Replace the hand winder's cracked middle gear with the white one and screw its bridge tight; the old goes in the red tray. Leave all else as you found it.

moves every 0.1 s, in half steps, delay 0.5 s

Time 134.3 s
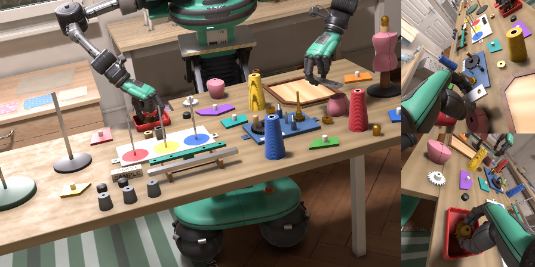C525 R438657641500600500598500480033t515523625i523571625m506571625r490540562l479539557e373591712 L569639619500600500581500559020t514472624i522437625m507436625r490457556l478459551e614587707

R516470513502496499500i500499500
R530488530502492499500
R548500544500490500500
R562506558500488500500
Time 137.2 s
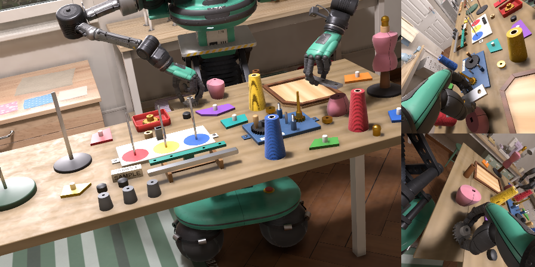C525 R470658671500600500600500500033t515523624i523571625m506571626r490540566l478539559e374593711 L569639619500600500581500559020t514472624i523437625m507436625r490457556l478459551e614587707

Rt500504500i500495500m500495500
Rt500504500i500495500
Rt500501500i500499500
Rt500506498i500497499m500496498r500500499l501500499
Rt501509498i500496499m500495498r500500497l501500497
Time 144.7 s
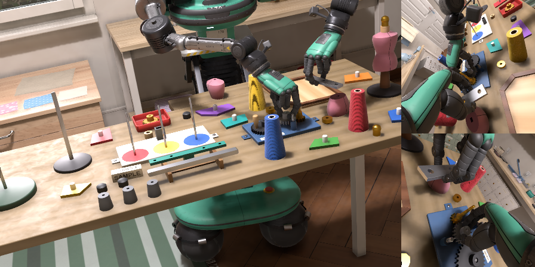C525 R541653602500600499582499443014t515531624i523560625m507560625r490543556l478542551e452603666 L569639619500600500581500559020t515472624i523437625m507436625r490457556l478459551e614587707

Rt501506499i500498499m500498499
Rt500502500i500499500m500499500
Rt500499500i500501500m500501500
Rt500499500i500502500m500502500
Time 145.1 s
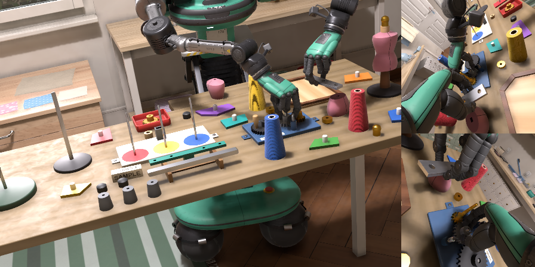C525 R541655602501600499582499443014t515531624i523560625m507560625r490543556l478542551e452604667 L569639620500600500581500559020t515472624i524437625m507436626r490457556l478459551e614587707

Rt500498500i500502500m500502500
Rt500498500i500503500m500503500
Rt500494500i500506500m500507500r500499501l500499501
Rt500493500i500506500m500507500r500500503l500500503
Rt500492500r500499504l500499504
R497506497t501493500r500498507l501497504
Rt501497500l501498505
R497504497t500502500i500501500r500499504 Lm499513494
R499500496t500504501r500500502
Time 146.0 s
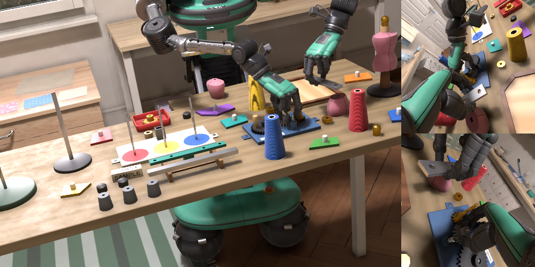C525 R541655602500600499582499443021t515528624i523564625m507564625r490543556l478542551e452604667 L569639619500600500581500559020t515472624i524437625m507436626r490457556l478459551e614587707

R499488496m499501501r500500502l500500502
R499472496 L499500496
R497454497 L497488497
R495444498m500499500 L494478496500502500500
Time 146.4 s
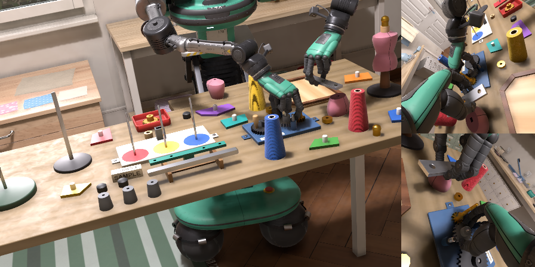C525 R541655602500600499582499443033t515520624i524568625m507569625r490540563l478539556e452604667 L569639619500600500581500559020t515472624i524437625m507436626r490457556l478459551e614587707

R480454503e486472490 L486478492500504500500
R458472509 L474484486499508498500
R433484516503502501500 L454494479499514498500
R414486521502504499500 L438500471497518499500
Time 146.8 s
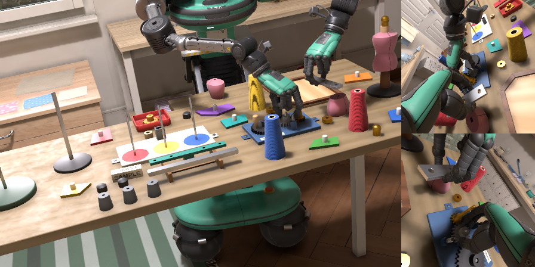C525 R541651602500600499582499443030t515524625i524569625m506570626r490540566l478539560e451602666 L569639619500600500581500559020t515472624i524437625m506436626r490457556l478459551e614586707

R403486525502504499500 L426502465497522499500
R399484526502504499500 L416502463497526497500e467500463
R397484527 L421506465497524497500e469498467
R397484527503504501500e420484525 L433508467497520499500e472502476
